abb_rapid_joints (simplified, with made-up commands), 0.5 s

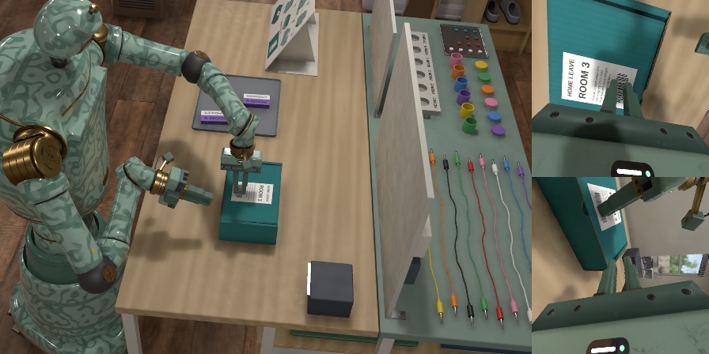R joints 36 25 -75 129 2 -113 18, 450 -71 128, 94 0 -33, 33 1 94, 14. L joints 79 15 -77 80 105 -99 2, 532 11 92, 1 -21 -98, -100 0 -1, 12. Torso joints 289. Base. Camera 611 -1272 1476, 0 70 -72, 100 7 6
T_ROB_R: MoveAbsJ [36.5,25.4,-75.0,129.3,1.5,-113.2,18.3], v10, fine, tool0;
T_ROB_R: g_MoveTo 14.0;
T_ROB_L: MoveAbsJ [79.1,15.2,-76.9,79.8,105.4,-99.4,1.8], v10, fine, tool0;
T_ROB_L: g_MoveTo 12.0;
Set_torso [289.2];
Set_base [0.0,0.0,0.0];

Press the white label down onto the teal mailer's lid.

T_ROB_R: MoveAbsJ [36.0,32.7,-72.0,135.3,3.7,-111.3,17.1], v100, fine, tool0;
T_ROB_R: g_MoveTo 59.5;
T_ROB_L: MoveAbsJ [83.3,21.4,-75.7,85.8,112.4,-103.9,4.1], v150, fine, tool0;
T_ROB_L: g_MoveTo 57.3;
Set_base [0.2,0.0,0.0];
